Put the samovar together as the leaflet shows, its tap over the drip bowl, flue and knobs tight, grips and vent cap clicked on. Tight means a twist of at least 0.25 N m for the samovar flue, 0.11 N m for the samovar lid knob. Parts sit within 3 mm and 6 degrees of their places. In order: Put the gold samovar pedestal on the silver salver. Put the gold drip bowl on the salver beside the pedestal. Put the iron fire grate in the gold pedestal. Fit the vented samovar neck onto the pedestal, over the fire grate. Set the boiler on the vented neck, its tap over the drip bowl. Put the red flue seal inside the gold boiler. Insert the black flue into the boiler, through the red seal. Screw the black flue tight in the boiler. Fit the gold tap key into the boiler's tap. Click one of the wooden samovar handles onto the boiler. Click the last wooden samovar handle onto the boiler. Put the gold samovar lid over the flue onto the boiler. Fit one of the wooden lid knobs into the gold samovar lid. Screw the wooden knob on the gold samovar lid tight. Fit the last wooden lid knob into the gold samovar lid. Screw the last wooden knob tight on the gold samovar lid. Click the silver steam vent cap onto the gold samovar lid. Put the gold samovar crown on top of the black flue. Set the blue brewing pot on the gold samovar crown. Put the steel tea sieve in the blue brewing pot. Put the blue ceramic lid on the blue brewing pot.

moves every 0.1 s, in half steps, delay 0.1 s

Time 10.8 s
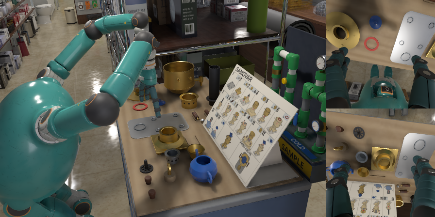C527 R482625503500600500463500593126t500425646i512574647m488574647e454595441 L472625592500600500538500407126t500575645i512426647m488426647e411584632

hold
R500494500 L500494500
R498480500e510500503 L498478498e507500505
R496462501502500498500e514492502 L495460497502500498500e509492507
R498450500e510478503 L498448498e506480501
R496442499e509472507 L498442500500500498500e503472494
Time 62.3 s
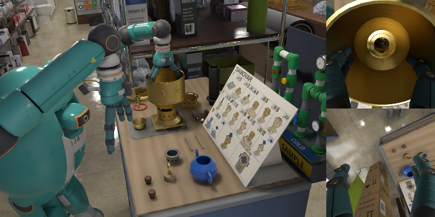C527 R467599419500600500514500599126t500425646i512574647m488574647e412575382 L495628556500600499588500547113t500563644i512433648m488433648e453589615

L496506499501498504500
L496508501
L498506500
L498506500
L498506500
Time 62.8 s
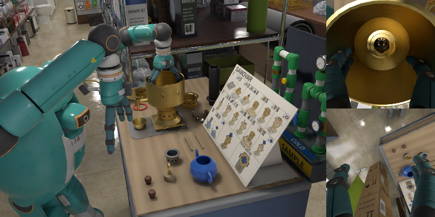C527 R466599419500600500514500599126t500425646i512574647m488574647e412575382 L495631556498600500588502548113t500563644i512433648m488433648e453590615

hold
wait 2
Lt500498500i500506499m500505499
Lt500495500
Li500505499
L498508498500500500500i500502500
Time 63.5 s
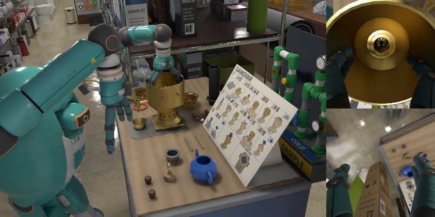C527 R466599419500600500514500599126t500425646i512574647m488574647e412575382 L495631556499600499588501548106t500561644i512438647m488437647e453590615

Lm500501500
Lm500501500
Lm500502500
hold
Lm500501500
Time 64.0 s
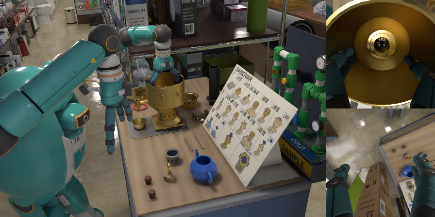C527 R466600419500600500514500599126t500425646i512574647m488574647e412575382 L494632556499600499588502548102t500558644i512439647m488440647e453591615

hold
hold
L500476500
L500452500
L500442500e499466490
L500444500500500502500e496458488
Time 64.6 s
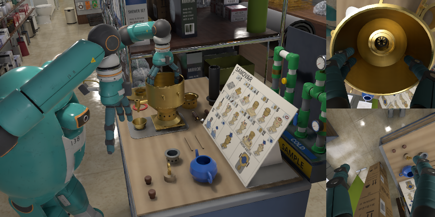C527 R466600419500600500514500599126t500425646i512574647m488574647e412575382 L494624556499600499588501548102t500558644i512439647m488440647e453587614

L500444500e494456489
L500448500e492458489
L500468502
hold
hold
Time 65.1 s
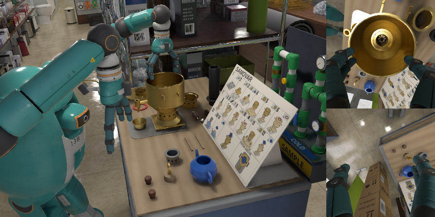C527 R466599419500600500514500599126t500425646i512574647m488574647e412575382 L494614556498600499588502548102t500558644i512439647m488440647e452579612

hold
L500498500
Lt500503501i500498500m500498500
Lt500507503i500494501m500493501
Lt500513502i500490500m500489500
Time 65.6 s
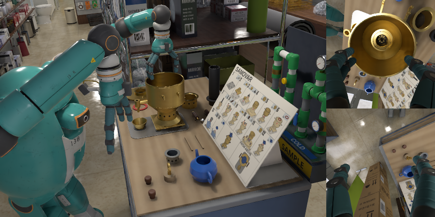C527 R466599419500600500514500599126t500425646i512574647m488574647e412575382 L494614556498600499588502548112t500563646i512434647m488435647e452579612

Lt500513501i500490500m500489500
hold
hold
Lt500501500
hold
L495498505500498500500t500496500i500504500m500504500
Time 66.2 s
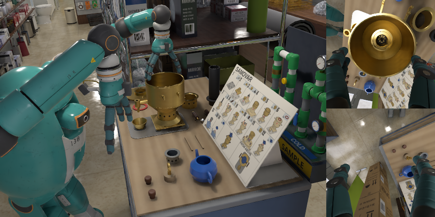C527 R466599419500600500514500599126t500425646i512574647m488574647e412575382 L494614556498600499588502548126t500575646i512426647m488426647e452579612

L470486532500480500500t500488500i500512500m500512500
L444476564500462500500
L430476578500454498500t500491499i500510499m500510499
L428486579500452500500t500493499i500510499m500510499
L435508572500452502500t500494500i500511500m500511500
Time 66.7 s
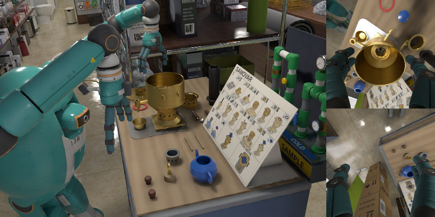C527 R466599419500600500514500599126t500425646i512574647m488574647e412575382 L480610572499600499567501574102t500560646i512442647m488442647e436577626

L446532562500454502500t500494500i500512500m500512500
L458560548500454500500t500494500i500512498m500512498
L469582537500454500500t500493500i500512494m500512494
L476596528500454502500t500492500i500513488m500513488
L477602525500452500500t500491499i500512486m500512486
